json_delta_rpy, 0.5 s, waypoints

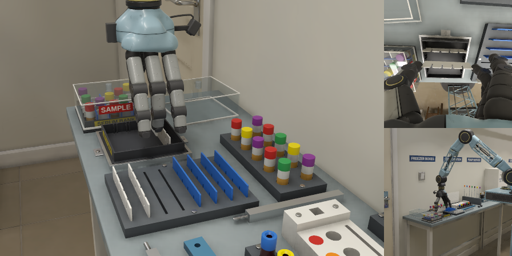R 657 176 85, -1 -2 -100, -5 -100 2, 118, tips 0 -73 176, 30 100 174, 0 68 178, -30 100 174. Camera 439 -536 370, 36 84 -41, 92 -39 1

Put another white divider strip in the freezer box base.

{"arm": {"position": {"x": 1.7, "y": 6.4, "z": -0.2}, "rotation": {"roll": 0.3, "pitch": -0.1, "yaw": 0.1}, "grip": 0.67, "thumb": {"thumb_x": 0.0, "thumb_y": 5.8, "thumb_z": 1.0}, "index": {"index_x": 0.0, "index_y": -0.4, "index_z": 0.2}, "middle": {"middle_x": 0.0, "middle_y": -8.7, "middle_z": 0.9}, "ring": {"ring_x": 0.0, "ring_y": -0.4, "ring_z": 0.2}}}
